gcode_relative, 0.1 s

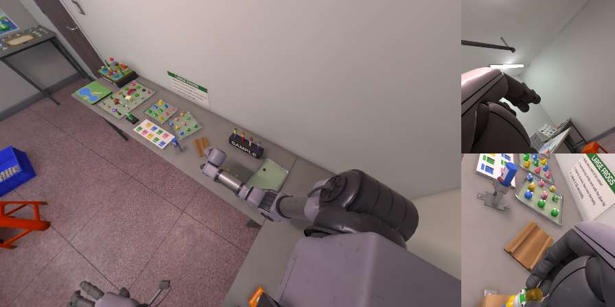R 533 -345 160, -1 0 -100, 87 -50 -1, 11, tips 12 32 124, 21 58 125, 5 58 125, -12 43 56, -28 40 51. L 443 257 383, 75 26 -61, -59 -17 -79, 96, tips 15 12 123, 26 -105 124, 5 -106 125, -16 -106 122, -40 -102 103. Base. Camera 197 -56 983, 28 -42 -87, -83 -55 0

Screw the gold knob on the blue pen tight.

T1 G91 G1 X0.0 Y0.0 Z0.0 A0.0 B0.0 C0.0 S20.5
T1 M100 (thumb) 0.7 -4.0 0.2
T1 M100 (index) 0.5 4.9 0.0
T1 M100 (middle) 0.0 4.2 0.3
T1 M100 (ring) -0.1 -0.5 2.4
T1 M100 (little) -0.3 0.3 1.4
